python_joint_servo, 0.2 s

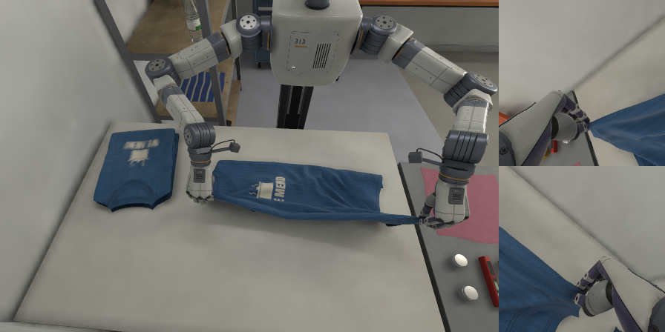R joints 69 61 -71 100 56 -63 43, 613 -319 904, 0 0 -100, 100 0 0, 0, tips 15 32 124, 21 47 124, 5 46 125, -12 47 122, -28 49 109. L joints 77 50 -66 87 59 -72 36, 673 298 978, 1 0 -100, -100 0 -1, 0, tips 15 -42 125, 22 -52 126, 4 -48 126, -12 -47 122, -28 -49 109. Torso joints 648. Base. Camera 950 -146 1641, -54 -6 -84, -8 100 -2
right.servo_j([1.205, 1.061, -1.239, 1.747, 0.976, -1.108, 0.745])
right.gripper.move(0.000)
right.move_thumb(0.015, 0.032, 0.124)
right.move_index(0.021, 0.047, 0.124)
right.move_middle(0.005, 0.046, 0.125)
right.move_ring(-0.012, 0.047, 0.122)
right.move_little(-0.028, 0.049, 0.109)
left.servo_j([1.338, 0.870, -1.154, 1.523, 1.034, -1.260, 0.621])
left.gripper.move(0.000)
left.move_thumb(0.015, -0.042, 0.125)
left.move_index(0.022, -0.052, 0.126)
left.move_middle(0.004, -0.048, 0.126)
left.move_ring(-0.012, -0.047, 0.122)
left.move_little(-0.028, -0.049, 0.109)
torso.move(0.648)
base.move(0.000, 0.000, 0.000)

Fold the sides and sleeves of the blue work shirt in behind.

right.servo_j([1.219, 1.109, -1.221, 1.821, 1.000, -1.146, 0.758])
right.move_thumb(0.020, 0.070, 0.105)
right.move_index(0.018, 0.026, 0.113)
right.move_middle(0.005, 0.035, 0.119)
left.servo_j([1.355, 0.920, -1.130, 1.610, 1.069, -1.315, 0.636])
left.move_thumb(0.021, -0.083, 0.101)
left.move_index(0.019, -0.028, 0.114)
left.move_middle(0.005, -0.036, 0.118)
